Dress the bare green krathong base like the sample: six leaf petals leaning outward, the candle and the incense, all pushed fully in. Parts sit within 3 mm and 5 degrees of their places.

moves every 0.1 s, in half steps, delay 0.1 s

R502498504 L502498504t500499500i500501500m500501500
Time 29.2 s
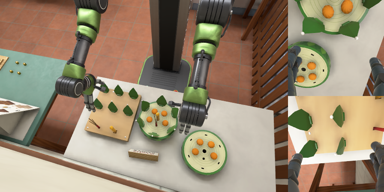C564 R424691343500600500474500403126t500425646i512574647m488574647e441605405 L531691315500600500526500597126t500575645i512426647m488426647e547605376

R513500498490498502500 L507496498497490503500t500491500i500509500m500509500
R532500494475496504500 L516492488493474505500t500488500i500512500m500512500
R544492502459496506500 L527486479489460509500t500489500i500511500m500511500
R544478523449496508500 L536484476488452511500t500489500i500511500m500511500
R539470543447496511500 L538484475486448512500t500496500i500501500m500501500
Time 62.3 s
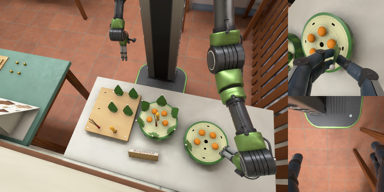C564 R447742455500600501485501401126t500425646i512574647m488574647e454637507 L568698273480589541563544436000t500507644i512490646m488492646e559631347

L499518499
L500516500
L500514500
L499514501
L500510503
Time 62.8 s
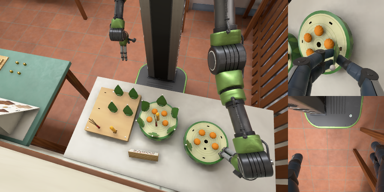C564 R447742455500600501484501401126t500425646i512574647m488574647e454637507 L568701272481589542563544436000t500507644i512490646m488492646e559630345

L499510504
hold
hold
hold
L499498507
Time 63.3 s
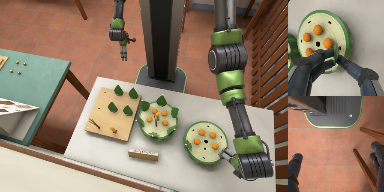C564 R447742455500600501485501401126t500425646i512574647m488574647e454637507 L568701272481589542563544436000t500507644i512490646m488492646e559628344

L500488508
L500486508
L503488508
L502496507
L502500504
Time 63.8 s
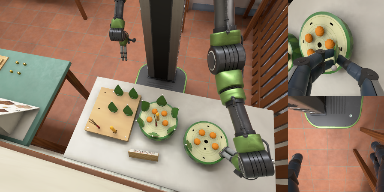C564 R447742455500600501484501401126t500425646i512574647m488574647e454637507 L569700273481589542563544436000t500507645i512490646m488492646e559630346

L500506503
L500508503
L500512503
L500512500
hold
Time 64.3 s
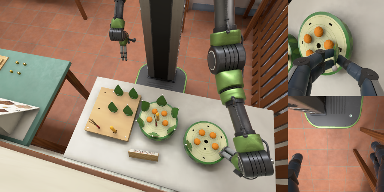C564 R447742455500600501484501401126t500425646i512574647m488574647e454637507 L569701273481589542563544436000t500507645i512490646m488492646e559630346

hold
hold
L499496507
L499486507
L497476506
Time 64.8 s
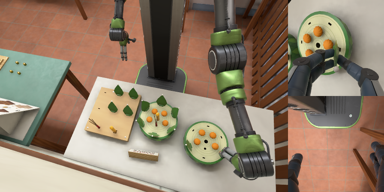C564 R447742455500600501485501401126t500425646i512574647m488574647e454637507 L569701273481589542563544437000t500507645i512490646m488492646e559629345

L497470503
L499480504
L500494503
hold
hold
